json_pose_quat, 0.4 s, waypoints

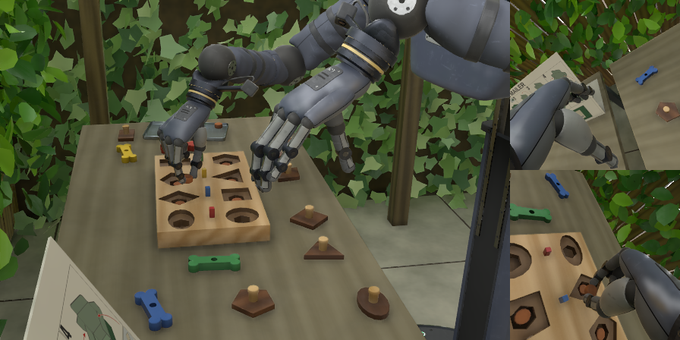R 590 -141 80, -1 0 -100, 90 43 -1, 6, tips 15 33 124, 16 62 125, 6 45 62, -11 43 56, -22 42 51. L 581 309 271, 0 0 -100, -100 9 0, 96, tips 15 12 123, 21 -106 124, 4 -106 125, -13 -107 122, -28 -104 102. Base. Camera 933 959 594, -37 -84 -40, -92 40 1
{"right": {"position": [0.590, -0.141, 0.080], "rotation": [0.004, -0.532, -0.847, 0.001], "gripper": 0.006, "thumb": [0.015, 0.033, 0.124], "index": [0.016, 0.062, 0.125], "middle": [0.006, 0.045, 0.062], "ring": [-0.011, 0.043, 0.056], "little": [-0.022, 0.042, 0.051]}, "left": {"position": [0.581, 0.309, 0.271], "rotation": [0.001, 0.675, -0.738, -0.001], "gripper": 0.096, "thumb": [0.015, 0.012, 0.123], "index": [0.021, -0.106, 0.124], "middle": [0.004, -0.106, 0.125], "ring": [-0.013, -0.107, 0.122], "little": [-0.028, -0.104, 0.102]}, "base": [0.000, 0.000, 0.000]}

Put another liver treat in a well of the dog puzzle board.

{"right": {"position": [0.629, -0.063, 0.067], "rotation": [0.003, -0.436, -0.900, -0.001], "gripper": 0.000, "thumb": [0.016, 0.044, 0.121], "index": [0.018, 0.050, 0.122], "middle": [0.006, 0.045, 0.063], "ring": [-0.010, 0.042, 0.056], "little": [-0.021, 0.041, 0.051]}, "left": {"position": [0.580, 0.309, 0.272], "rotation": [0.001, 0.680, -0.733, -0.002]}, "base": [-0.001, 0.000, -0.001]}
